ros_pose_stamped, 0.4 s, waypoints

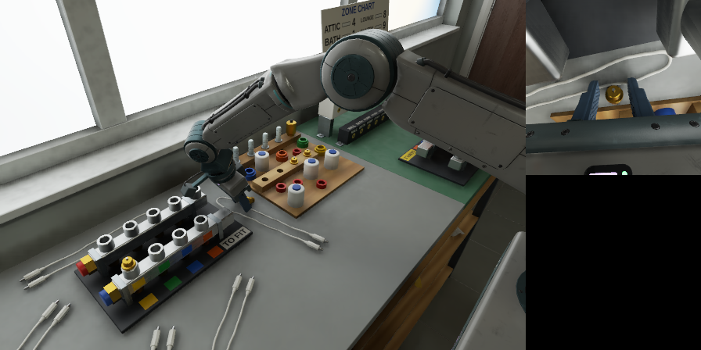R 691 75 20, -3 -38 -93, 100 -10 0, 36. Base. Camera 189 502 571, 57 -58 -58, -71 -70 0
pose: {position: {x: 0.6913, y: 0.0745, z: 0.0197}, orientation: {x: 0.727, y: 0.659, z: -0.142, w: 0.131}}
gripper: {position: 0.0360}
base: {forward: 0.0000, left: 0.0000, turn_left: 0.000}

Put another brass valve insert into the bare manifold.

pose: {position: {x: 0.6914, y: 0.0746, z: 0.0206}, orientation: {x: 0.727, y: 0.660, z: -0.138, w: 0.128}}
gripper: {position: 0.0000}
base: {forward: -0.0001, left: 0.0000, turn_left: 0.000}
